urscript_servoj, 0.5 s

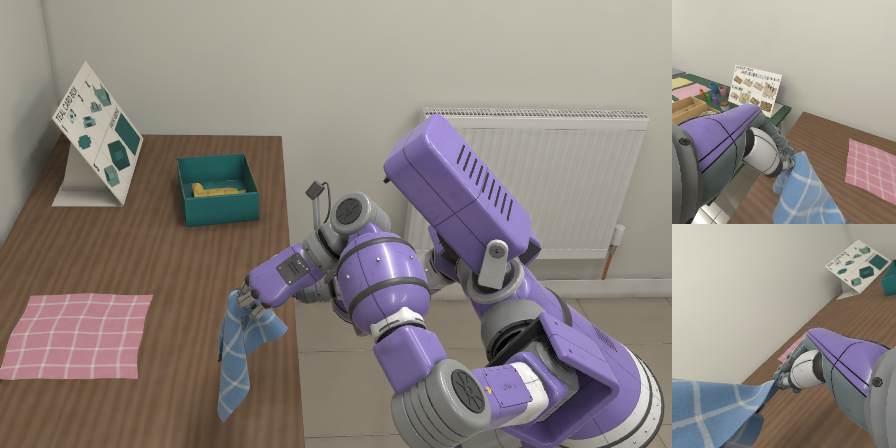R joints 70 16 -35 138 -10 -95 111, 552 -49 205, 72 61 -34, 66 -75 4, 0, tips 14 44 125, 23 50 126, 6 50 127, -13 47 122. L joints 158 41 -80 111 76 -98 124, 544 99 358, 41 -41 -81, -71 -71 0, 0, tips 17 -37 124, 22 -51 126, 8 -48 125, -13 -47 122. Torso joints 275. Base. Camera 520 969 1051, -10 -84 -54, -99 8 6
servoj([1.2300, 0.2875, -0.6101, 2.4170, -0.1772, -1.6555, 1.9385]) # right
rq_move(255) # right
set_thumb([0.014, 0.044, 0.125]) # right
set_index([0.023, 0.050, 0.126]) # right
set_middle([0.006, 0.050, 0.127]) # right
set_ring([-0.013, 0.047, 0.122]) # right
servoj([2.7572, 0.7075, -1.4004, 1.9386, 1.3220, -1.7173, 2.1566]) # left
rq_move(255) # left
set_thumb([0.017, -0.037, 0.124]) # left
set_index([0.022, -0.051, 0.126]) # left
set_middle([0.008, -0.048, 0.125]) # left
set_ring([-0.013, -0.047, 0.122]) # left
set_torso([0.275])
set_base([0.000, 0.000, 0.0000])

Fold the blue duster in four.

servoj([1.4358, 0.3287, -0.4242, 2.3614, 0.2935, -1.8318, 1.6946]) # right
set_thumb([0.019, 0.079, 0.107]) # right
set_index([0.019, 0.029, 0.115]) # right
set_middle([0.006, 0.037, 0.120]) # right
servoj([2.6671, 0.8299, -1.3443, 2.0250, 1.2989, -1.5499, 2.0615]) # left
set_thumb([0.019, -0.068, 0.109]) # left
set_index([0.019, -0.029, 0.115]) # left
set_middle([0.004, -0.040, 0.120]) # left
